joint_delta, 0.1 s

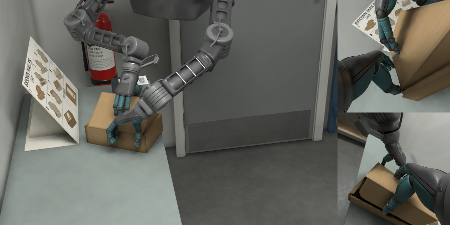R joints 69 2 -82 77 32 -78 71, 584 126 924, 3 0 -100, 100 10 3, 96, tips 14 -9 124, 21 103 125, 4 103 125, -13 96 121. L joints 68 24 -72 43 -68 62 97, 694 162 874, 14 -9 -99, -11 99 -11, 62, tips 15 -8 124, 21 -85 126, 4 -85 125, -13 -86 122. Torso joints 350. Base. Camera 2001 1033 1897, -76 -41 -51, -44 90 -5

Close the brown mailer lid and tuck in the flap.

R491503498511519484506487t501506502i500495501m500495501r500498500 L497505499511499497505501t500500500i500500500m500500500r500500500 B500500500
